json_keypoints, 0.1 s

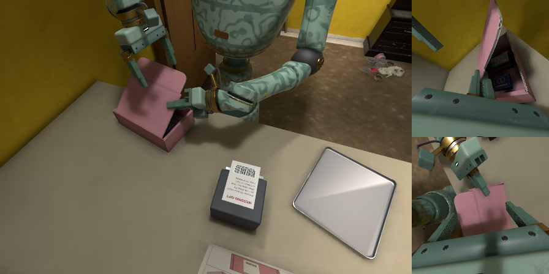R 465 -16 225, 1 27 -96, 100 0 1, 110. L 485 28 130, 35 -88 -31, -59 5 -81, 5. Base. Camera 775 358 546, -48 -35 -81, -55 84 -3
{"right": {"points": [463.4, -47.6, 341.0, 399.8, -15.5, 224.6, 529.8, -16.1, 226.0]}, "left": {"points": [442.6, 134.2, 167.5, 477.4, 28.8, 120.3, 492.2, 27.6, 140.6]}, "base": [0.0, 0.0, 0.000]}

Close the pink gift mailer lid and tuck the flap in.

{"right": {"points": [464.7, -35.3, 331.6, 400.7, -3.7, 215.2, 530.7, -3.2, 216.5]}, "left": {"points": [443.0, 134.1, 166.1, 478.8, 28.5, 120.6, 490.7, 27.5, 136.7]}, "base": [0.1, 0.0, 0.000]}
